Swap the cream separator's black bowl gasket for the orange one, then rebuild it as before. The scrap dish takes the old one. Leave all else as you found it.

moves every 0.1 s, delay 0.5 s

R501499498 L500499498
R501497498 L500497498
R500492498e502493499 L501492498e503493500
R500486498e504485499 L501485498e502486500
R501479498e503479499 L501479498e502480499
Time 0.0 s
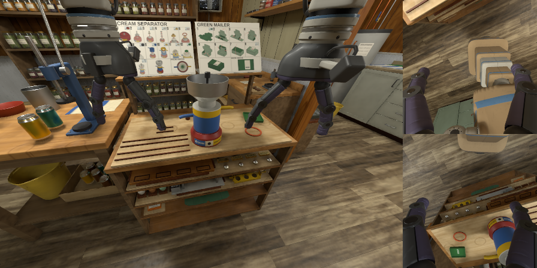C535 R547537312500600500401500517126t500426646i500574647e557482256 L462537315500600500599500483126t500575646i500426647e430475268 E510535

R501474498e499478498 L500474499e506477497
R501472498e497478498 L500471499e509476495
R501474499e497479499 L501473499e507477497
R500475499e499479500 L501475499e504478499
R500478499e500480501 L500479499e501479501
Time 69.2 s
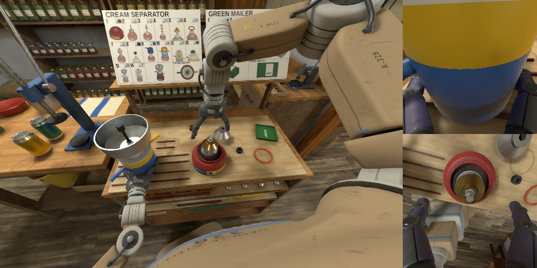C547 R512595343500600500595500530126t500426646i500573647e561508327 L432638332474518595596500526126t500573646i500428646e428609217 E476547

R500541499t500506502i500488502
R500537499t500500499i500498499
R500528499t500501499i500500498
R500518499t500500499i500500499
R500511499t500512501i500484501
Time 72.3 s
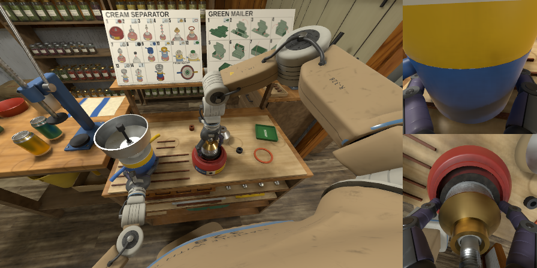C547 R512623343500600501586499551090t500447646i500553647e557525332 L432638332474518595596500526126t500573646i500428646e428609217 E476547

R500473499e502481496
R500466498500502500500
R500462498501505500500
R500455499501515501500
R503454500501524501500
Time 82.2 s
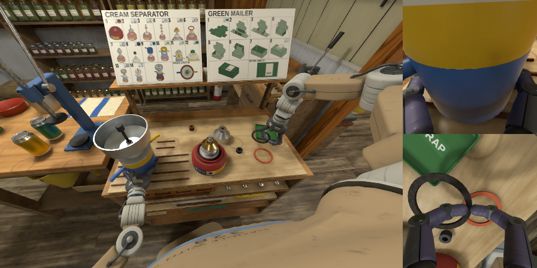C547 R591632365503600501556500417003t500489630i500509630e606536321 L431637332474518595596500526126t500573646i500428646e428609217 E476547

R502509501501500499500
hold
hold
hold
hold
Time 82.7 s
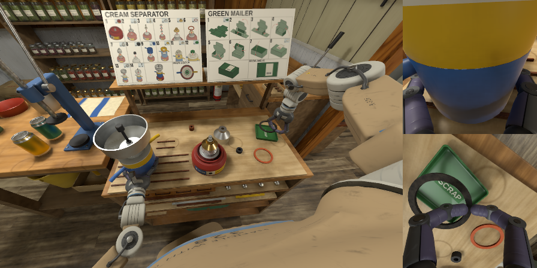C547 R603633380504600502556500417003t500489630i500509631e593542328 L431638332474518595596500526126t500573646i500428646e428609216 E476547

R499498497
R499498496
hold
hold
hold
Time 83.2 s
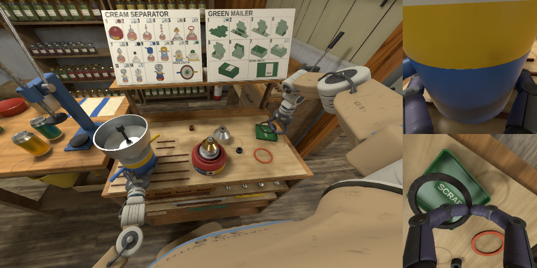C547 R604635381504600503556500417003t500489630i500509631e593543328 L431638332474518595596500526126t500573646i500428646e428609217 E476547

R500506497
R500514498
R500516498
R499513498
R499511498
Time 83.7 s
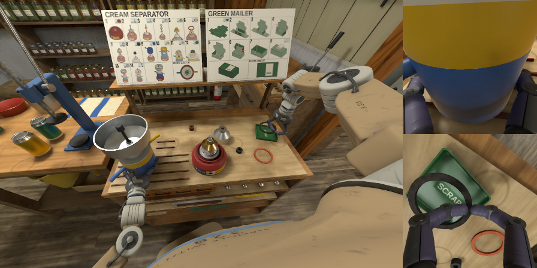C547 R604635381504600503556500417003t500489630i500509631e593543328 L431638332474518595596500526126t500573646i500428646e428609217 E476547

R499509498
R500505497e492512501
Re494508501
hold
hold
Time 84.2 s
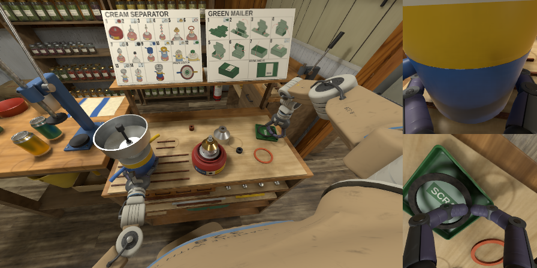C547 R604643381504600503556500417003t500489630i500509631e590549328 L431638332474518595596500526126t500573646i500428646e428609217 E476547

R499497497t500502499i500497499
Rt500499500i500499500
R499496498t500498500i500502500
R500495498t500496500i500505500
R499494497t500490500i500512500
R499493497t500492500
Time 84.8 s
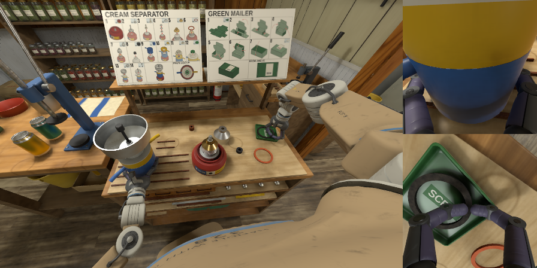C547 R604645381504600503556500417003t500489631i500509631e588552328 L431638332474518595596500526126t500573646i500428646e428609217 E476547

R499490497
R499486497
R499483497
R499483497
R499488497
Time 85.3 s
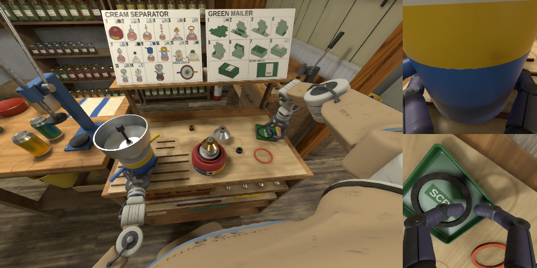C547 R604644381504600503556500417020t500480631i500517631e589550328 L431638332474518595596500526126t500573646i500428646e428609217 E476547

R500494497
hold
hold
R492494491
R484491485
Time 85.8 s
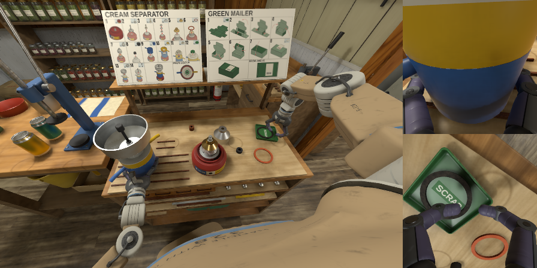C547 R604637381504600503556500417025t500479631i500520631e592545328 L431638332474518595596500526126t500573646i500428646e428609217 E476547

R476491478499500501500
R471496473
R468498471499500502500
R468498471499500502500
R467498471498500502500
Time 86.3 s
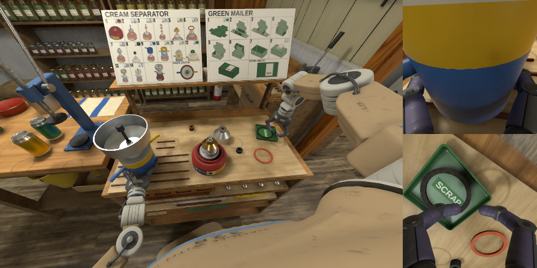C547 R601636378504600503556500417025t500479631i500520631e597542326 L431638332474518595596500526126t500573646i500428646e428609216 E476547

R468499472498500502500
R473499476
R479499482499500502500
R489498490
R496498495
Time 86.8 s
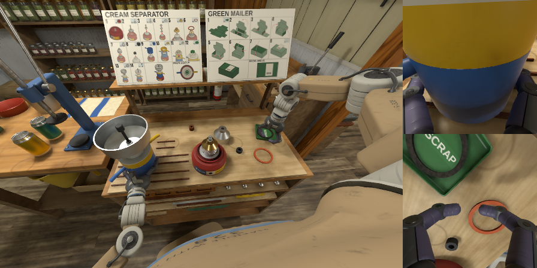C547 R585635365502600502556500417025t500479631i500520631e606540321 L431638332474518595596500526126t500573646i500428646e428609217 E476547

hold
hold
hold
hold
R500499500
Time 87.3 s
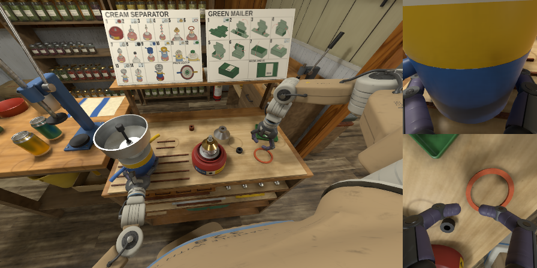C547 R576635357500600500556500417025t500479631i500520631e607540321 L431638332474518595596500526126t500573646i500428646e428609217 E476547

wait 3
R501509500
R502520502
R502525502
R500522501
R500516499
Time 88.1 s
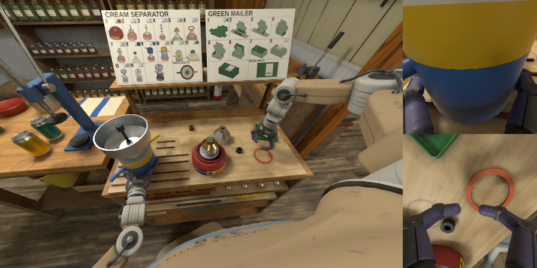C547 R576635357500600500556500417025t500479631i500520631e606540321 L431638332474518595596500526126t500573646i500428646e428609217 E476547

R500508499
R500503499
hold
hold
Rt500506500i500495500
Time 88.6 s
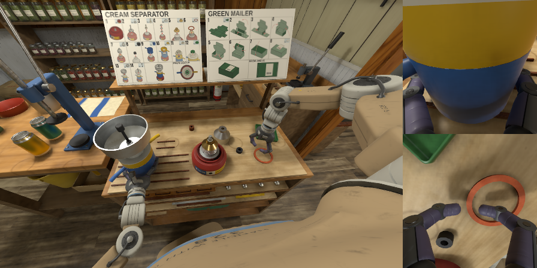C547 R577646359500600500556500417025t500479631i500520631e603546322 L431638332474518595596500526126t500573646i500428646e428609217 E476547

hold
Rt500505500i500495500
Rt500503500i500495500
Ri500495500
R499499498t500503500i500495500
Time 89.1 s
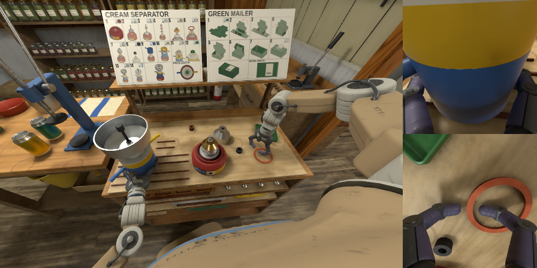C547 R577648359500600500556500417023t500480630i500520631e603546323 L431638332474518595596500526126t500573646i500428646e428609217 E476547

Rt500504500i500495500
Ri500495500
Rt500504500i500495500
Rt500500499i500498499
Rt500502498i500495497
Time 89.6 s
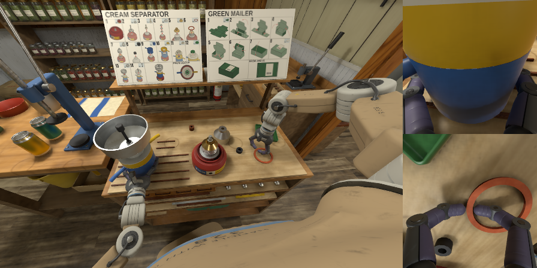C547 R577648359500600500556500417009t500486630i500512631e603546323 L431638332474518595596500526126t500573646i500428646e428609217 E476547

Ri500495496
Rt500504498i500495497
hold
hold
R500495499
R500493499
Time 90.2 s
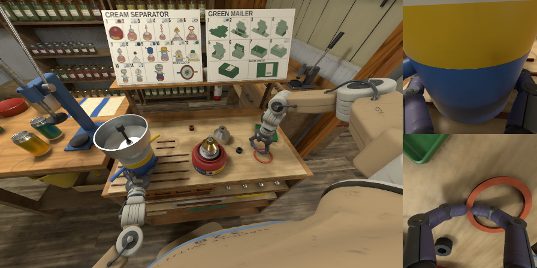C547 R577648359500600500556500417003t500489630i500509630e603546323 L431638332474518595596500526126t500573646i500428646e428609217 E476547

R500490499
R499488499
R499481499
R498474498
R489465496
R480460493
R470457491e490477507 Le501500502
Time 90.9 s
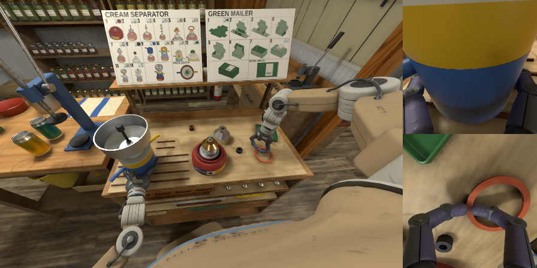C547 R577644359500600500556500417003t500489630i500509630e604545322 L431638332474518595596500526126t500573646i500428646e428609217 E476547

R464459490e481469510
R462459489e478467510
R463460489e477469508
R463459488e476469506
R462459489e472466505 L500498499
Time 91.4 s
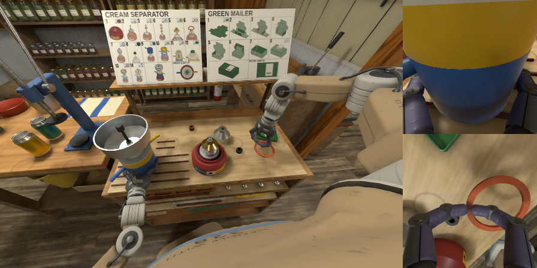C547 R569628357499600501556501417003t500489630i500509630e604537322 L431638332474518595596500526126t500573646i500428646e428609217 E476547

R462462489e470468503
R461462489e467469501
R458466487e466473500
R455472487e461476500
R452478486e457480499
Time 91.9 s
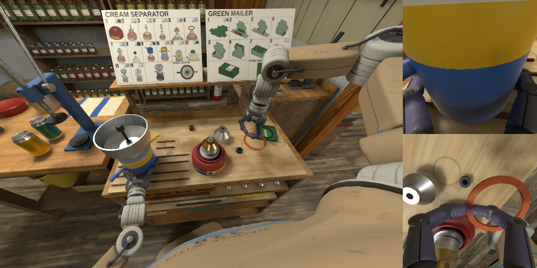C547 R550607352500600501556501417003t500489630i500509630e593519325 L431638332474518595596500526126t500573646i500428646e428609217 E476547

R450481486e455484498
R449483485
R449484486
R448484485e451491490
R448484485e450489484
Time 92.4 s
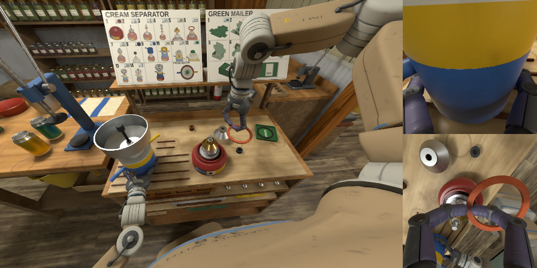C547 R528591346500600500556500417003t500489630i500509630e575505325 L432638332474518595596500526126t500573646i500428646e428609217 E476547

R450484486e451492481
R450485486
R449487485
R451492486
R462510489
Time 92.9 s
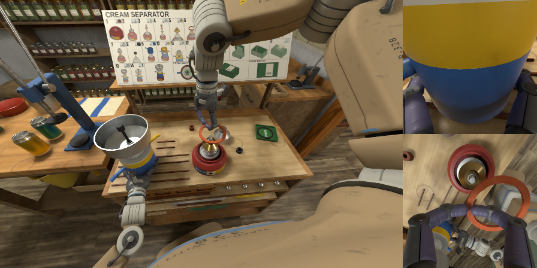C547 R501583339500600500556500417003t500489630i500509630e551499320 L432638332474518595596500526126t500573646i500428646e429609217 E476547

R474530492
R489544497
R498550499
R502553500
R502553500
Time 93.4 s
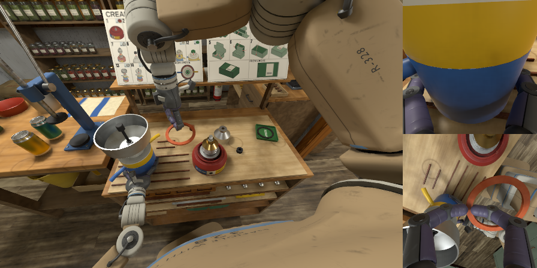C547 R476580332501600500556500417003t500489630i500509630e526501309 L432637332474518595596500526126t500573646i500428646e429609217 E476547

R502554499
R501552499
R501549499
R501547499e493540501
R501536499e495534499
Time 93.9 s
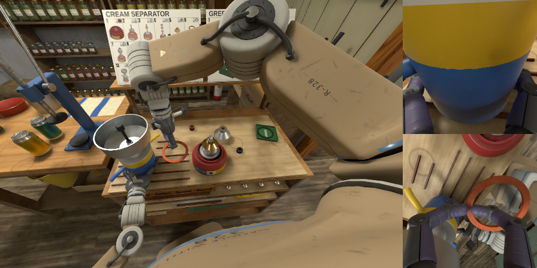C547 R472610331500600500556499417003t500489630i500509630e522517315 L432637332474518595596500526126t500573646i500428646e429609217 E476547

R502526499e497526498
R502512499e498514499
hold
hold
hold
